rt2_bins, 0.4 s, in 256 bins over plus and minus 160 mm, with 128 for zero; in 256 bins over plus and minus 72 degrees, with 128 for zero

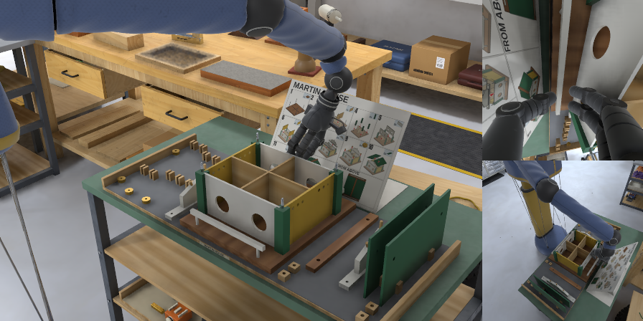R 915 -288 121, -24 28 -93, -97 -11 21, 21, tips 0 -22 177, 15 21 178, -15 21 178. Base. Camera -241 -1313 968, 58 65 -49, 73 -68 -3

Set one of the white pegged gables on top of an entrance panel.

0 113 138 187 126 126 140 220 128 128 128 128 129 128 128 128 128 128 128 128
